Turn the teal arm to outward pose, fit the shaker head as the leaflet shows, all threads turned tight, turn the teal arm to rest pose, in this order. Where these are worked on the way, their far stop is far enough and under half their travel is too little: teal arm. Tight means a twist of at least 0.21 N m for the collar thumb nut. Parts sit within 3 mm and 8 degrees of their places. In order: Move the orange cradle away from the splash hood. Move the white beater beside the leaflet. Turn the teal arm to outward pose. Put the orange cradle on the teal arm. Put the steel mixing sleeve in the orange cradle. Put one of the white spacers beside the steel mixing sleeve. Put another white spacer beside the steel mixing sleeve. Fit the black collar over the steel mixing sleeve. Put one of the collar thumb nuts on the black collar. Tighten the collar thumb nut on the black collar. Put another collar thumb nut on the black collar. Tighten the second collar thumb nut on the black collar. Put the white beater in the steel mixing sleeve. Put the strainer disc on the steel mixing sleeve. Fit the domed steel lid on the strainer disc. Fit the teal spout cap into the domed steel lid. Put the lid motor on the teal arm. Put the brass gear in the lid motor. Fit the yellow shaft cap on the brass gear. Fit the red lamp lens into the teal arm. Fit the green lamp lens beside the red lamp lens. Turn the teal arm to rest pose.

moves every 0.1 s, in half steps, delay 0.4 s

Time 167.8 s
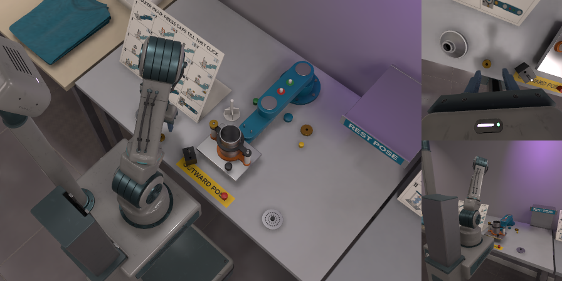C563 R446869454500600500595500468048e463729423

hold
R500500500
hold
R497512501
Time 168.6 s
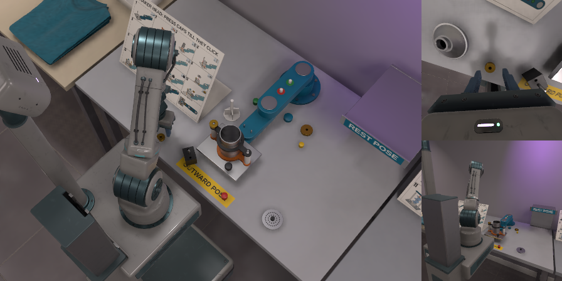C563 R444877454500600500596500472048e458734433

R500524500
R501512498
hold
hold
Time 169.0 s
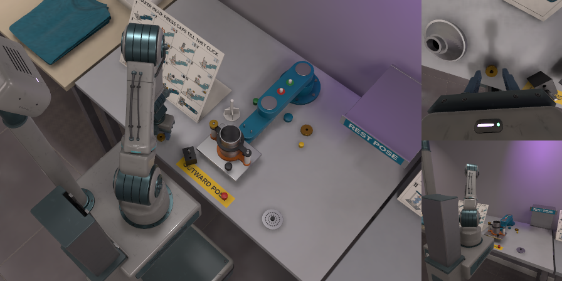C563 R443885454500600500596500472048e449739442

R500498500500500500460
R500500500500500500460
R500500500500500500460
R500500500500500500490
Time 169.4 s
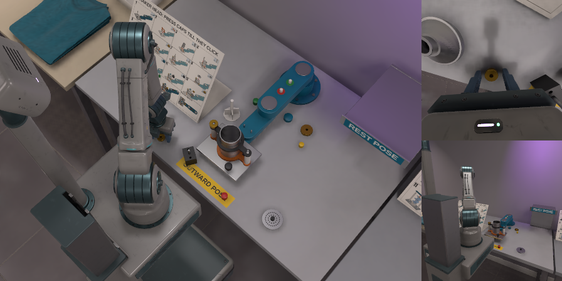C563 R443888454500600500596500472048e442742445

R500500500500500500490
R500500500500500500490
hold
hold
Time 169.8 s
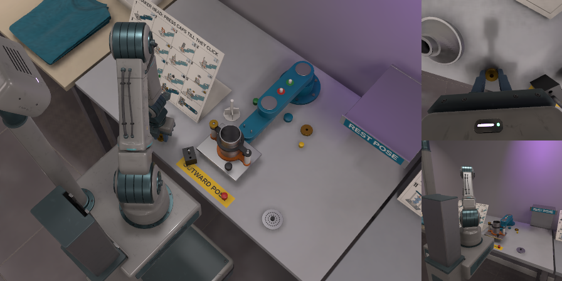C563 R443888454500600500596500472028e442742445

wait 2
R500482500
R500460500
R506436499502500501500
R510422499e583450413
R520412499500498500500e561446399
R534406496499496502500e537446388
R548414495499494502500
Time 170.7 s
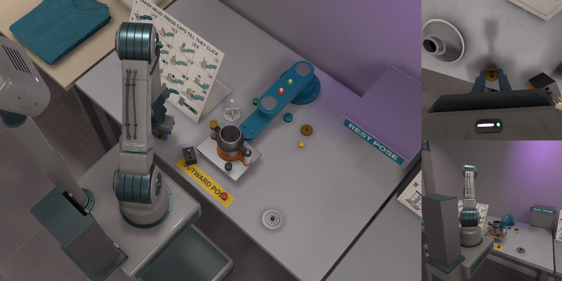C563 R443884454500600500596500472027e449739441

R562432497499492502500
R560454499499494502500
R553472499500494500500
R553478496500494500500
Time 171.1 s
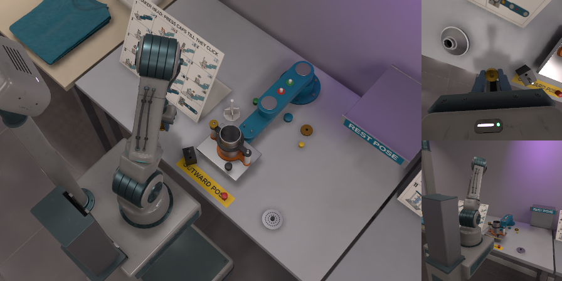C563 R448865454500600501596500474027e463727419

R561478494500492500500
R578472486500492500500
R591468480500490500500
R598464470500488500500
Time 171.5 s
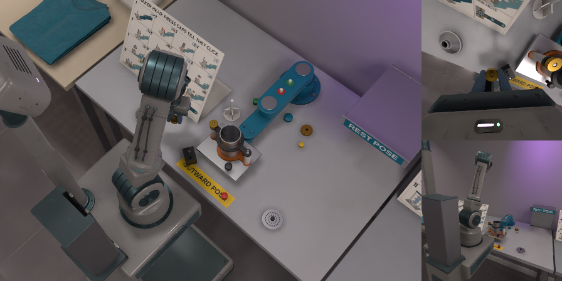C563 R460854453500600500598500479027e466722405

R598464463500486500500
R594462454501488498500
R590462449499488497500
R581466448498488499500
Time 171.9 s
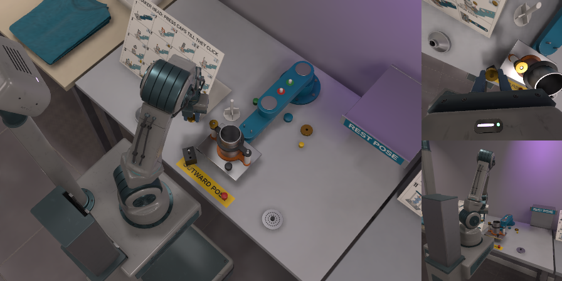C563 R473849451500600500599501484027e469721396

R569472449500490500500
R553478458500492500500e495498475
R538482467498494499500e498500482
R536490466498494499500e505502484
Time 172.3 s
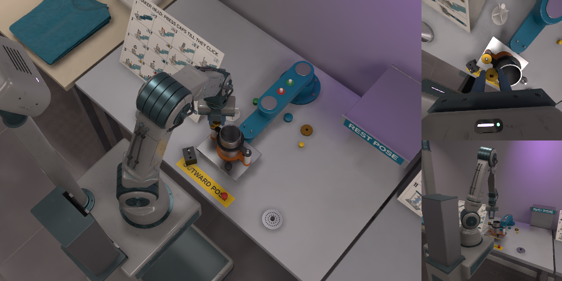C563 R497840442500600501600500494027e468719387

R546498458500492500500e514502483
R544516457500492500500e528508482
R536538466
R523548479500496500500
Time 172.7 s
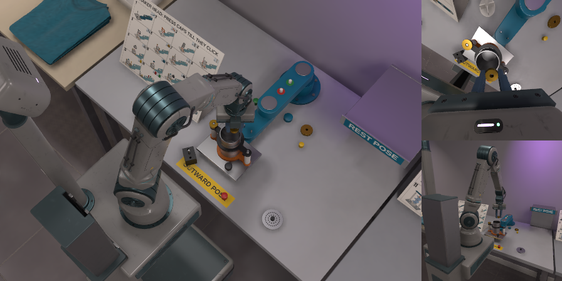C563 R509835433500600500600500501027e467719382

R512550489
R504542493
R501534498
R500520500
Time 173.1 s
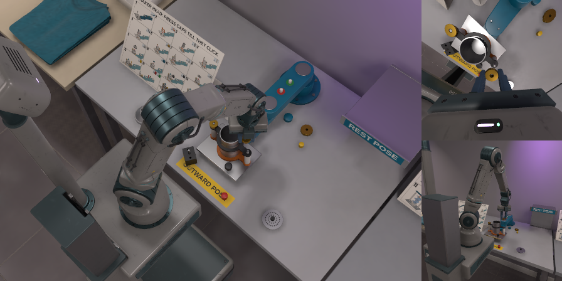C563 R518839425500600500600500505027e473721378

R500508500
hold
hold
hold
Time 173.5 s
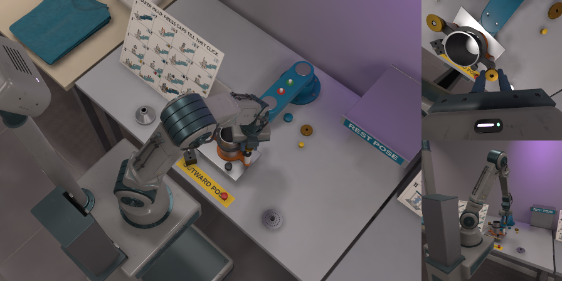C563 R520848423499600500600501507027e481724378

R500500500
R499504502
R496506502
R496508502
R499508502
R500508500
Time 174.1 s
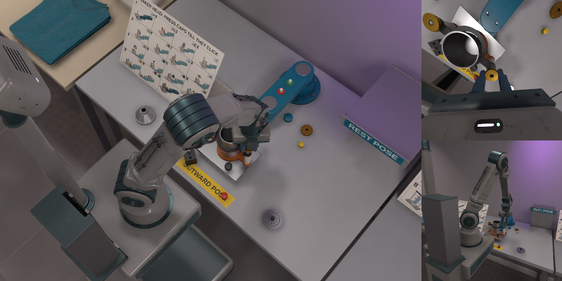C563 R520849423500600500600500507027e482725378

R501508498
R500508500
R500508500
R500508500
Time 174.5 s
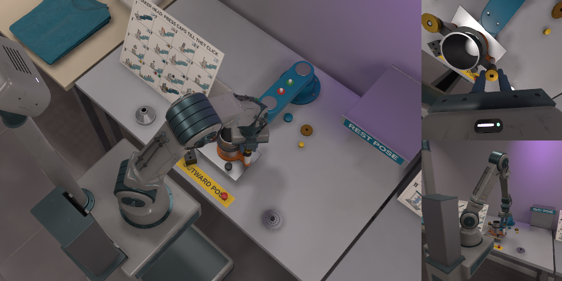C563 R519851424499600500600500507027e484725379

R500510500
R500510500
R500508500
hold
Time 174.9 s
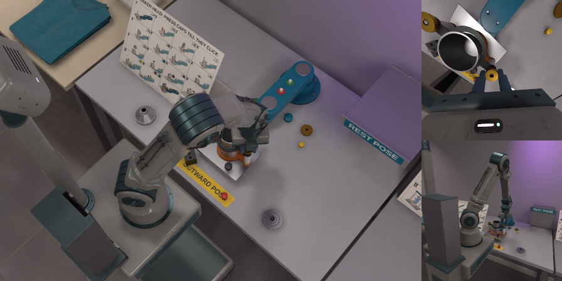C563 R519853424499600500600500507027e485726379

hold
R502500501
hold
hold
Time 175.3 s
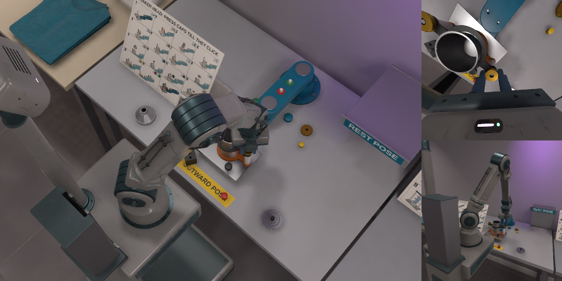C563 R519854424499600500600501507027e486727380

hold
R500500500
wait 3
R500502500499542497500
R500504500499586497500
R500504500498602499500
R500504500500604500500
R500504500500604500500
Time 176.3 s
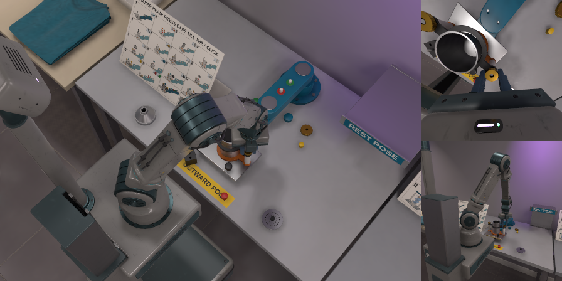C563 R519854424499600500600501503027e486727380

R500504500498604499500
R500504500498604499500
R500504500500604500500
R500504500500604500500e494500517
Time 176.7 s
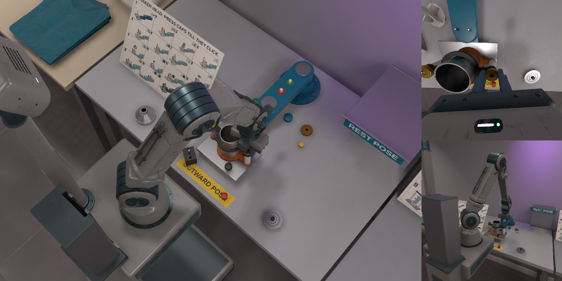C563 R519854424500600501575500434027e483725386

R500504500500604500500
R500504500500604500500
R500504500500604500500
R500502500500604500500
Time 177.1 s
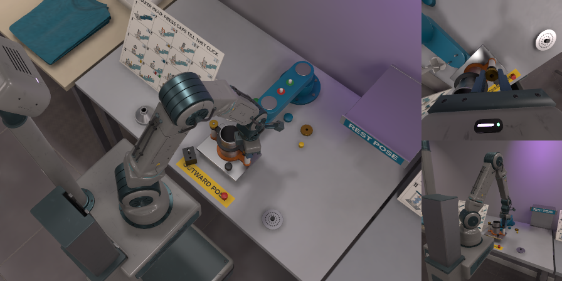C563 R519854424500600500508500400027e479724391

R500502500500604500500
R500502500500604500500
R500502500500604500500
R500502500500604500500
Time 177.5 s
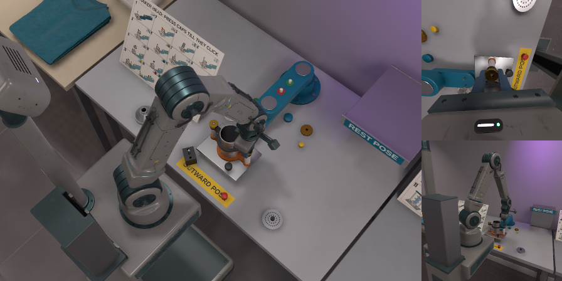C563 R519855424500600501437500423027e477724395

R500502500500604500500e495502518
R500502500500602500500
R502502501500596500500
R502502501500560500500
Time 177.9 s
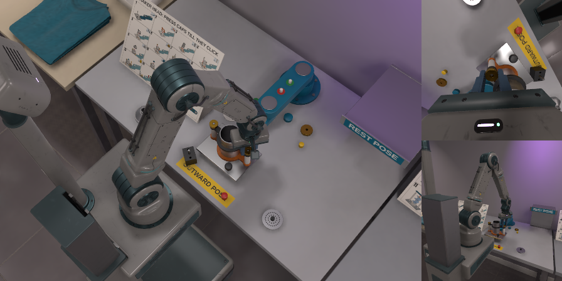C563 R519855424500600501402500479027e474724400

R502502501500522500500
hold
hold
R500500500500500500500
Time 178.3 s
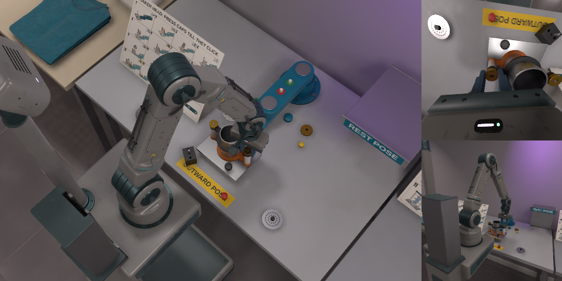C563 R519855424500600501417500557027e472724404

hold
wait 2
R500500500500500500510
hold
hold
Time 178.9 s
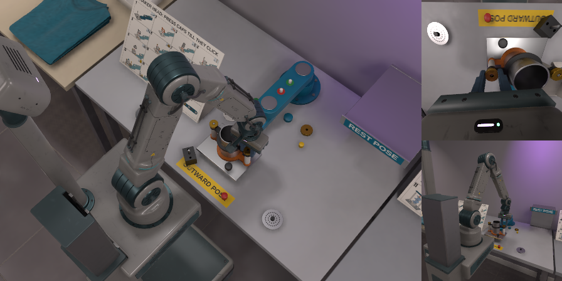C563 R519855424500600501420500560027e472724405

hold
R500500500500496500500
R500500500499464502500
R501502498499422502500
R501502498500400500500
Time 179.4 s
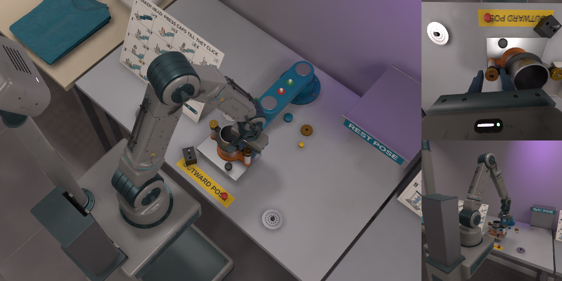C563 R519855424500600501420500560037e472724405

R500500500500396500500
R499500502500396500500
R500500500502396501500
R501500498502396501500
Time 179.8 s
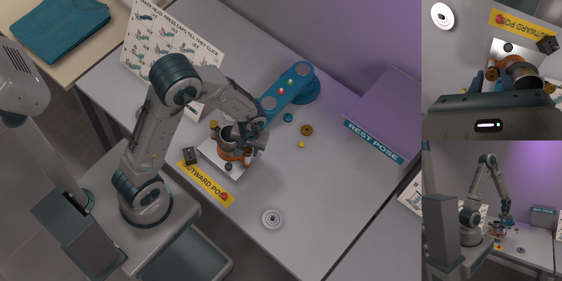C563 R519855424500600500403500526037e473724403

R500500500500396500500
R499500502500396500500e514502475
R500500500500396500500
R501500498500398500500
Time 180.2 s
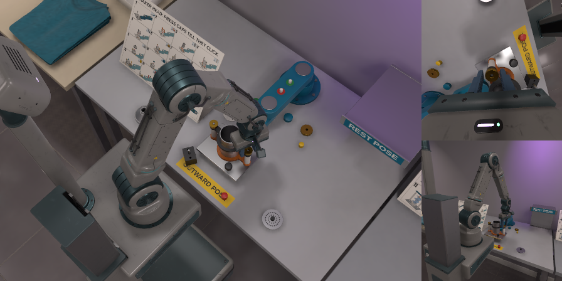C563 R519855424500600500413500451037e475724399

R500500500499398502500
R499500502499396502500
R500500500502396501500
R498502499502396501500
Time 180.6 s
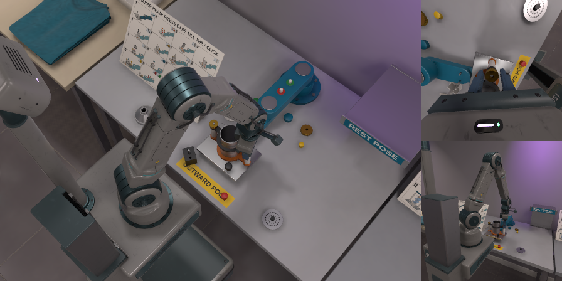C563 R519855423500600500472500404037e478724394

R500502500500396500500e518506471
R500500500500396500500
R501498498500396500500
R500500500500396500500
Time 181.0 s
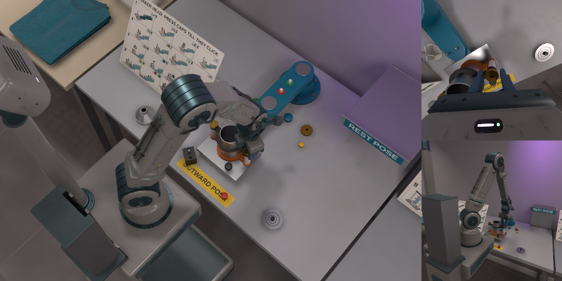C563 R519855424500600500539500408037e481725390

R499502502502396501500
R500500500502398501500
R500500500500398500500
R500500500500396500500e522514466
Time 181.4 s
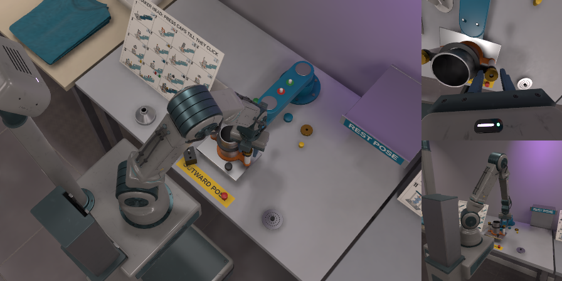C563 R519855423500600500592500462037e484726384

R500500500500396500500
R501500498500396500500
R500500500500396500500
R499500502502396501500e527522458
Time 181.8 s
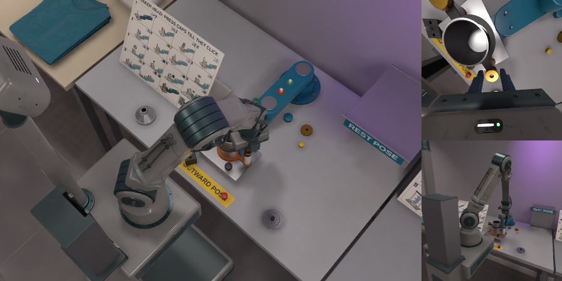C563 R519855424500600500589500546037e488728378

R500502500502400501500
R500502500500432500500
R499500502500472500500
hold
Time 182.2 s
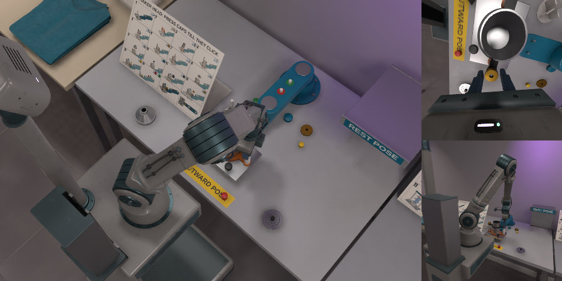C563 R519855424500600500540500592037e493731371

R499500497500500500482
R501500498
hold
hold
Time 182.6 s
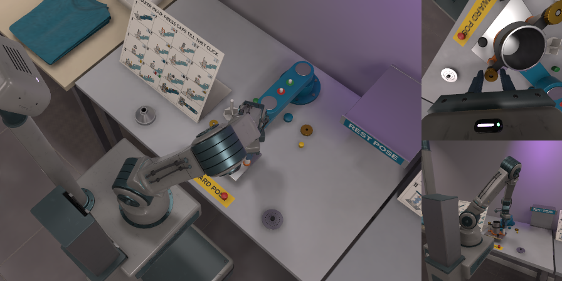C563 R519855424500600500490500599037e497734365

R500500500500504500500
R500500500500536500500
R500500500500576500500
R500500500498598499500
R500500500498604499500
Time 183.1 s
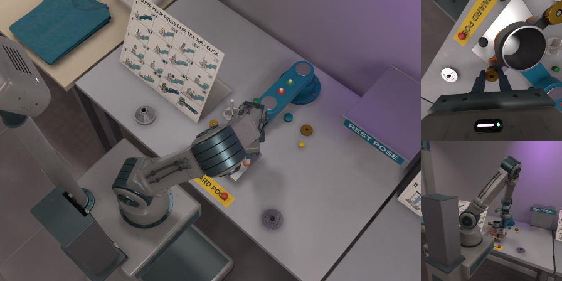C563 R519855424500600500490500599028e497734365

R500500500500604500500
R500500500500604500500e480486530
R500498500498604499500
R500498500498604499500
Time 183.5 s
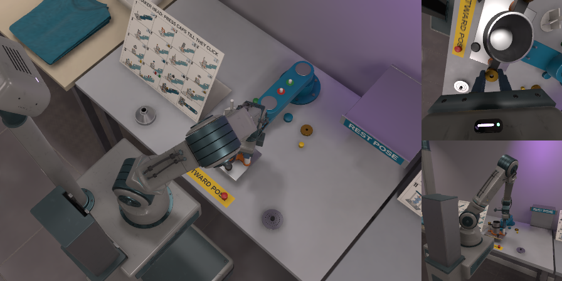C563 R519855424500600500536500593028e493731371

R500498500500604500500
R500498500500604500500
R500498500498604499500
R500498500498604499500
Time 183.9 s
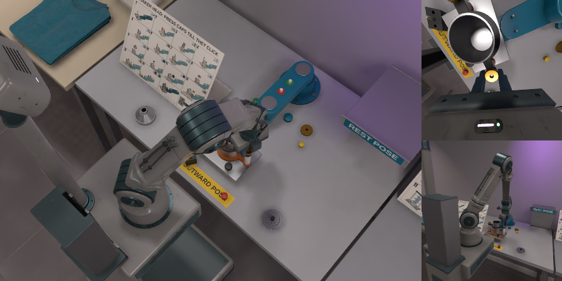C563 R519855424500600500591500541028e488728378

R500498500500604500500
R500498500500604500500e488496518
R500498500500604500500
R500498500500604500500
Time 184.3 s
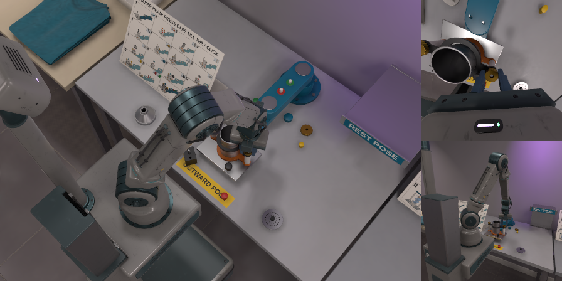C563 R519855424500600500594500465028e484726385

R500498500497604501500
R500498500499604502500
R500498500500604500500
R500498500498604499500
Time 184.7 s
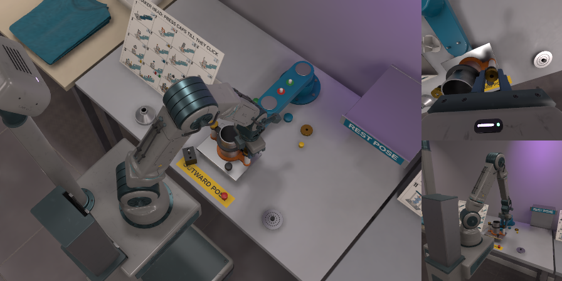C563 R519855424500600501551500414028e481725389

R500498500498604499500
R500496500500604500500e490498515
R500496500500604500500
R501496498498604499500
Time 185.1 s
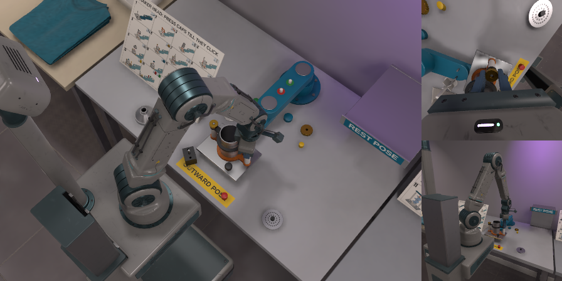C563 R519855424500600500466500406028e478724395

R501496498498604499500
R500496500500604500500
R500496500500604500500
R500496500498600499500
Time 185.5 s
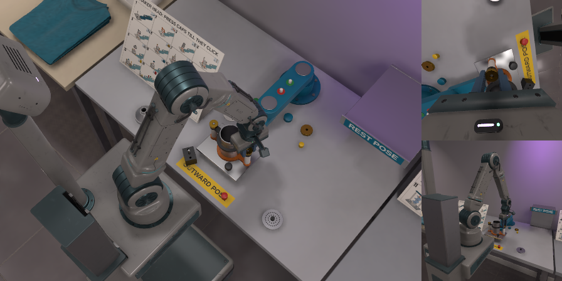C563 R519855424500600500410500457028e476724399

R500496500498568499500e490500508
R500496500500528500500
hold
hold
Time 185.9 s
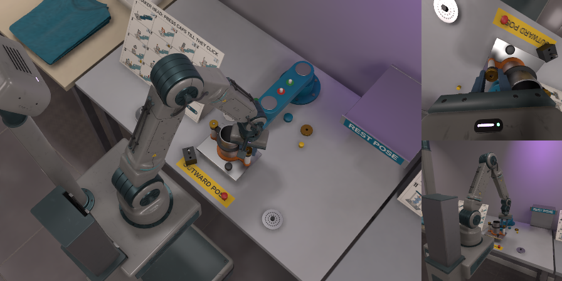C563 R519855424500600500405500533027e473724404

R501496498500500500510
hold
R500498500
hold
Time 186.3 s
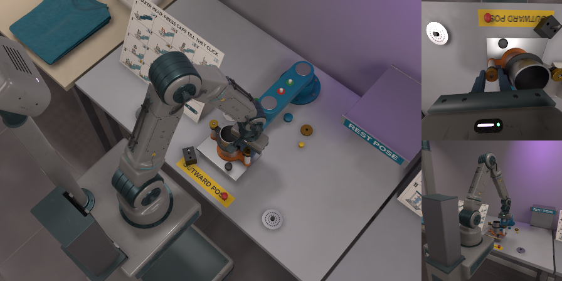C563 R519855424500600500420500560028e473725405

R500500500500482500500
R498500499500442500500
R498500499500410500500
R500500500500398500500
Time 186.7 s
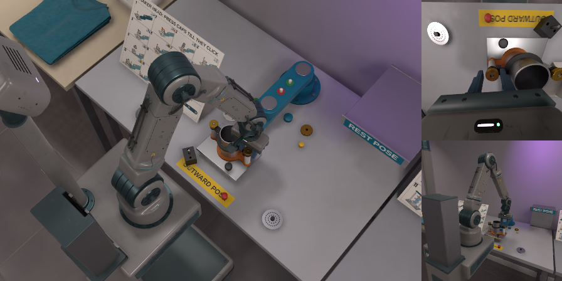C563 R519855424500600500420500560038e472724405

R500500500500396500500
R500500500502396501500
R500500500502396501500
R500500500500396500500
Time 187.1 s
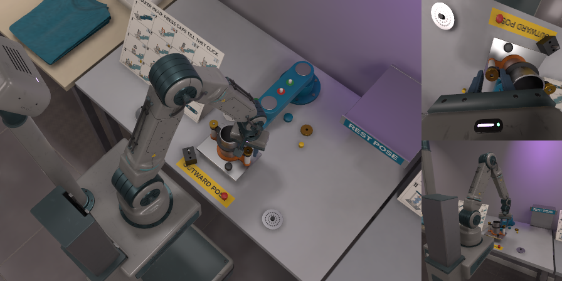C563 R519855424500600500403500526038e473724403

R500500500500396500500
R500500500500398500500
R500500500500398500500e516502475
R500500500499396502500
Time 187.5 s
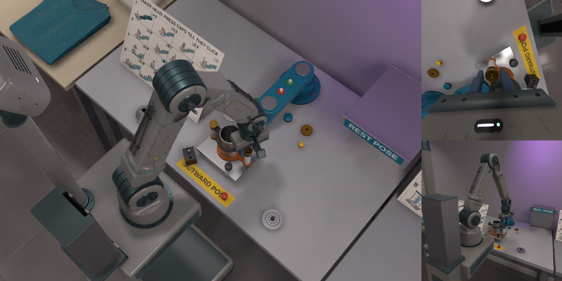C563 R519855424500600501413500451038e476724398

R500500500499396502500
R500500500502396501500
R498500499502396501500
R500500500500396500500
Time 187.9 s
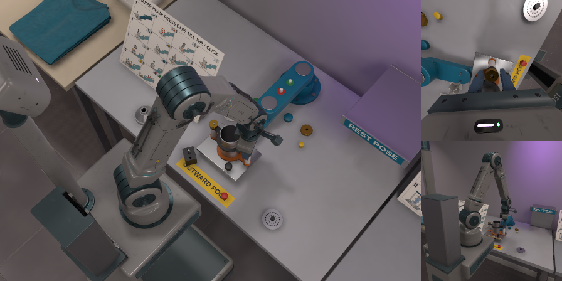C563 R519855424500600500472500404038e478724394

R500502500500396500500
R500500500500396500500
R500500500500396500500e516508468
R500500500500396500500
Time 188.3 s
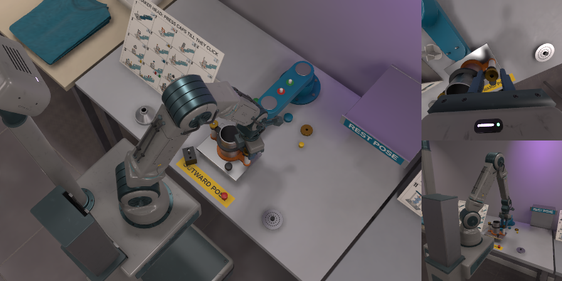C563 R519855424500600500548500412038e481725389

R500500500502398501500
R500500500502398501500
R500500500500396500500
R500500500500396500500
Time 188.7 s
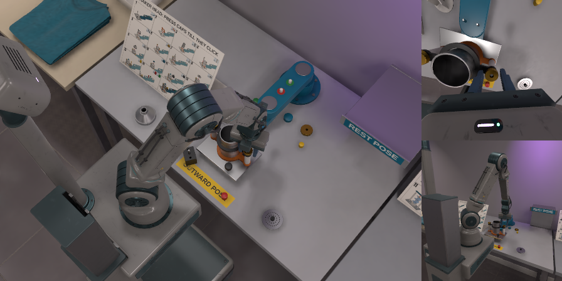C563 R519855424500600500596500471038e485726384

R500500500500396500500
R500500500500396500500e526518460
R498502499500396500500
R500502500502396501500
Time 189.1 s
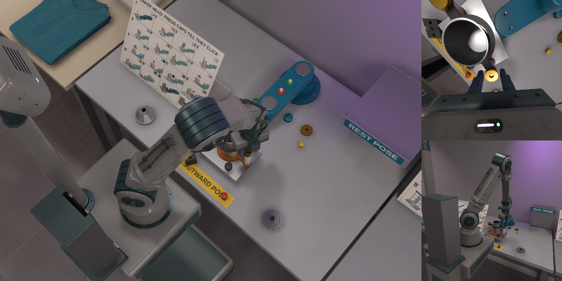C563 R519855424500600500589500546038e488728377

R499500502502412501500
R500500500500452500500
R500500500
hold
